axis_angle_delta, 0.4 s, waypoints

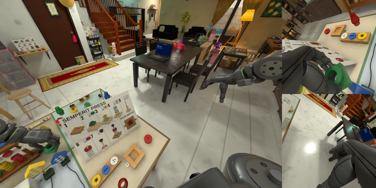R 331 -452 405, 0 0 -100, 100 0 0, 81, tips 13 -10 103, 18 89 104, 3 90 105, -11 90 102, -24 88 86. L 457 315 203, 1 1 -100, 4 100 1, 35, tips 13 -12 104, 19 -60 105, 5 -60 105, -9 -35 47, -18 -34 43. Base. Camera 131 -30 685, 72 -27 -64, -35 -94 0

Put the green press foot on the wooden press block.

right position: 0.0 0.0 0.0
left position: -7.2 -15.0 -3.0; rotation: -0.02 0.03 -1.00 16.6; gripper: 2.1; thumb: 0.2 -1.9 -0.3; index: -0.1 1.0 -0.2; middle: 0.0 0.8 -0.3; ring: 0.0 0.0 0.0; little: 0.1 0.1 0.1
base: 0.0 0.0 0.0
